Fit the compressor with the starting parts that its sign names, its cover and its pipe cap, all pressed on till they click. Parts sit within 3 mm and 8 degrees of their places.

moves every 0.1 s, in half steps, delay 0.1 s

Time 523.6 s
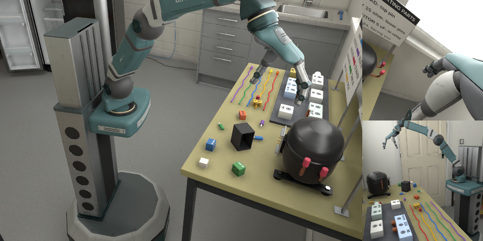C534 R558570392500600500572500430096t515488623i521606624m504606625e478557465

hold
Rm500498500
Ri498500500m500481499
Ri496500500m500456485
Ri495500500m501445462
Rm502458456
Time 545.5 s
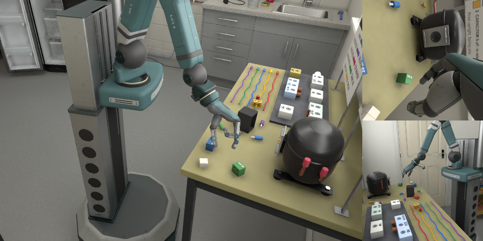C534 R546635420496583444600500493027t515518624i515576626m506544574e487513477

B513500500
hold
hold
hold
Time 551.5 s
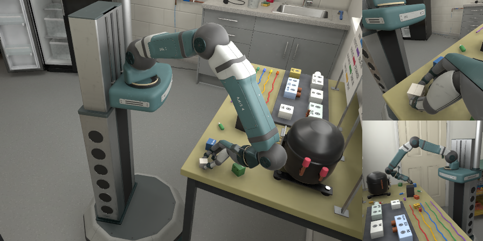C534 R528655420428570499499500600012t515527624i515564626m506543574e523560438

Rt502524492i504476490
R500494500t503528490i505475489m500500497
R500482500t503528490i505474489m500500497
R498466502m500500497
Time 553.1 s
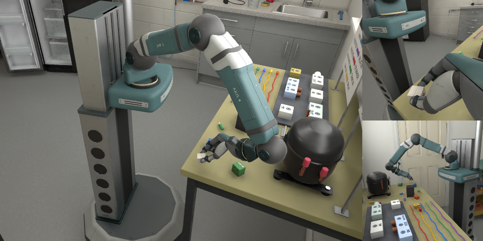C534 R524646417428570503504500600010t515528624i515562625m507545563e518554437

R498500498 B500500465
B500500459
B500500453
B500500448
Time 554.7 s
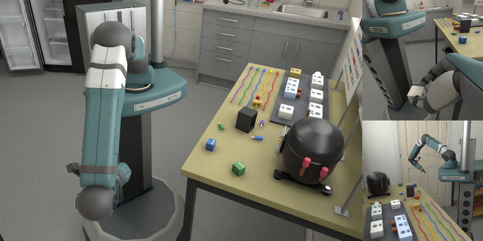C534 R447646390451570553573500568010t515528624i515562625m507545563e457554409

B500500413
B500500413
B500500414
B500500415
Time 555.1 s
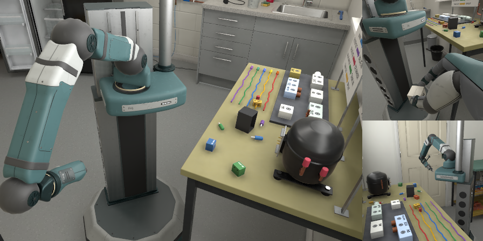C534 R419646396467570563588500547010t515528624i515562625m507545563e434554411

B500500417
B500500419
B500500421
B500500423
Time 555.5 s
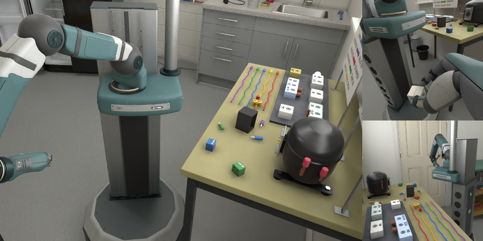C534 R396646407483570570597500524010t515528624i515562625m507545563e414554418

B500500427
B500500431
B500500435
B500500439
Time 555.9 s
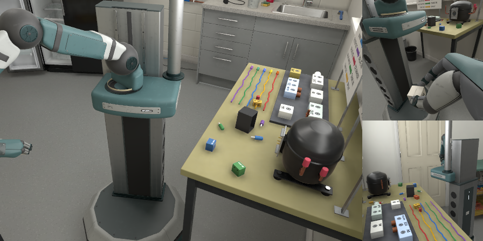C534 R378646421498570572600500503010t515528624i515562625m507545563e398554428

B500500443
B500500448
R502500498 B500500454
B500500459
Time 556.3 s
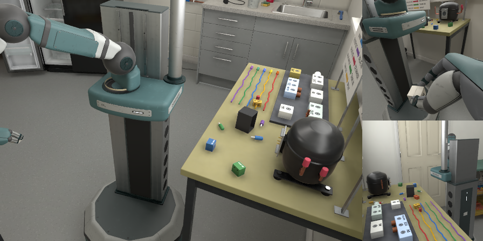C534 R367646434509570571599500487010t515528624i515562625m507545563e388554438

B500500464
B500500470
B500500476
B500500482
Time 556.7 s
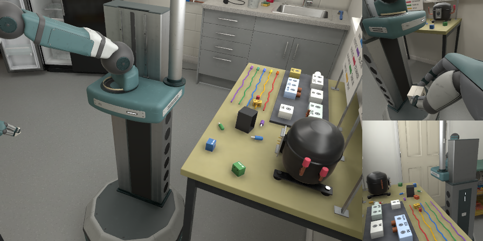C534 R362646442516570570598500478010t515528624i515562625m507545563e383554444

R500500498t503529489 B500500488
hold
B497500499
B492500500
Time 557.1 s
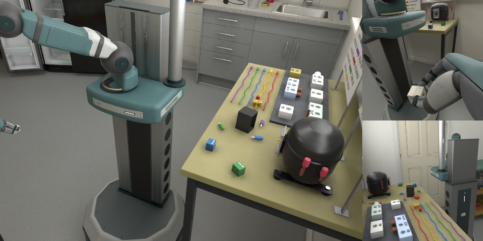C534 R361646444517570570597500476010t515529624i515562625m507545563e382554446

B484500500
B475500501
B467500501
R502498502 B461500500
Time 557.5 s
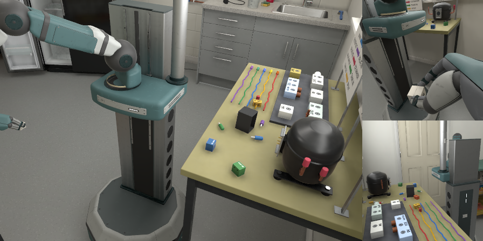C534 R365646453517569570597500476010t515529624i515562625m507545563e386554455

B455500500
B448500500
B442500500
B438500500
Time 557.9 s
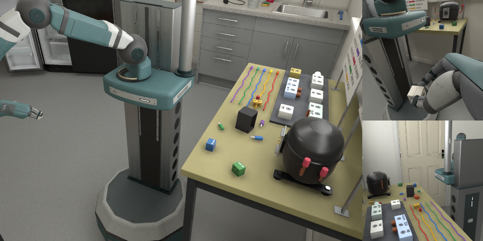C534 R374646473517570570597500476010t515529624i515562625m507545563e395554475

B435500501
B432500501
B429500501
B428500500
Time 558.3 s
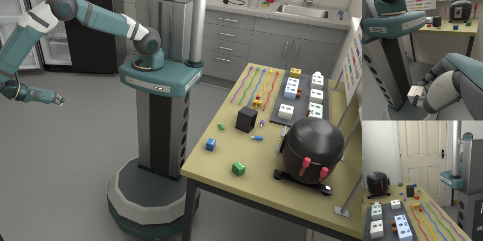C534 R386646500517570570597500476010t515529624i515562625m507545563e407554501

B428500500
B428500500
B429500501
B432500501
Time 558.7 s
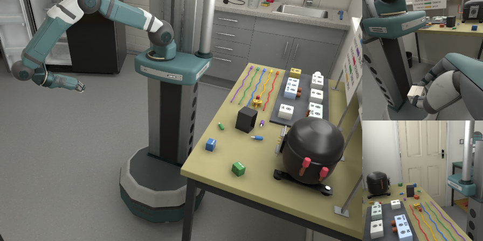C534 R398646528517570570597500477010t515529624i515562625m507545563e419554530

B435500500
B439500500
B444500500
B450500500
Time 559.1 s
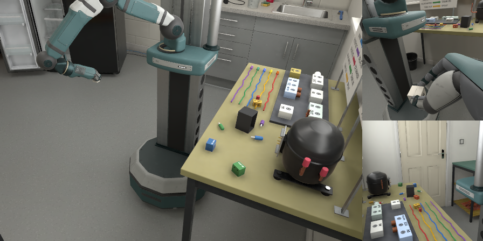C534 R409646552517570570597500477010t515529624i515562625m507545563e430554554

B455500500
B462500501
B469500501
B477500500
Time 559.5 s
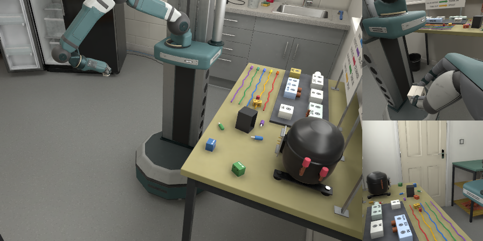C534 R416646568517570570597500477010t515529624i515562625m507545563e437554569

B485500500
B493500500
hold
hold
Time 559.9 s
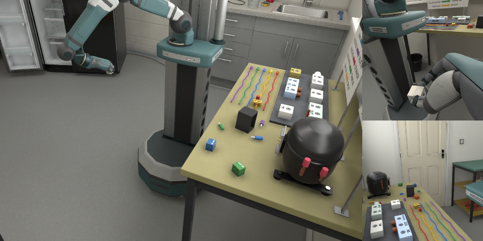C534 R417646571517570570597500477010t515529624i515562625m507545563e438554573

hold
hold
R522498482503496508500
R546496463506494519500
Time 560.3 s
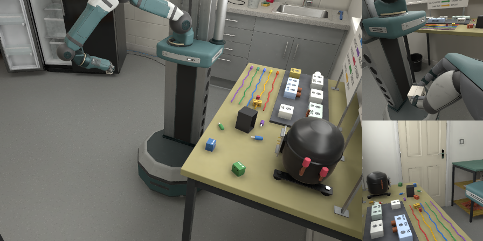C534 R419646570515569571597502478010t515529624i515562625m507545563e440553572

R568492445509494531500
R579492436510496539500
R584492433505498545500
R584492433501500546500
